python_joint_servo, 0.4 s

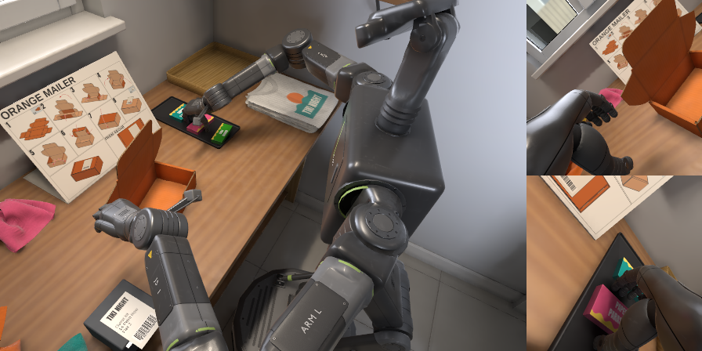R joints 83 52 -112 88 37 -57 74, 549 -388 22, -3 -26 -96, 96 -26 4, 71, tips 15 3 125, 21 90 126, 4 89 126, -13 91 122, -27 92 108. L joints 97 67 -101 121 54 -42 46, 483 214 201, 22 -10 -97, -89 40 -24, 62, tips 15 -8 124, 21 -85 125, 4 -86 125, -12 -86 122, -26 -85 110. Torso joints 346. Base. Camera 166 574 856, 8 -68 -73, -97 -22 10
right.servo_j([1.457, 0.911, -1.961, 1.536, 0.654, -0.997, 1.289])
right.gripper.move(0.071)
right.move_thumb(0.015, 0.003, 0.125)
right.move_index(0.021, 0.090, 0.126)
right.move_middle(0.004, 0.089, 0.126)
right.move_ring(-0.013, 0.091, 0.122)
right.move_little(-0.027, 0.092, 0.108)
left.servo_j([1.685, 1.176, -1.770, 2.111, 0.949, -0.734, 0.810])
left.gripper.move(0.062)
left.move_thumb(0.015, -0.008, 0.124)
left.move_index(0.021, -0.085, 0.125)
left.move_middle(0.004, -0.086, 0.125)
left.move_ring(-0.012, -0.086, 0.122)
left.move_little(-0.026, -0.085, 0.110)
torso.move(0.346)
base.move(0.000, 0.000, 0.000)

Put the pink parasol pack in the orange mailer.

right.servo_j([1.450, 1.014, -1.935, 1.498, 0.818, -0.758, 1.215])
right.gripper.move(0.072)
right.move_little(-0.028, 0.092, 0.108)
left.servo_j([1.685, 1.176, -1.770, 2.110, 0.948, -0.733, 0.810])
left.move_index(0.021, -0.086, 0.125)
left.move_little(-0.027, -0.086, 0.109)
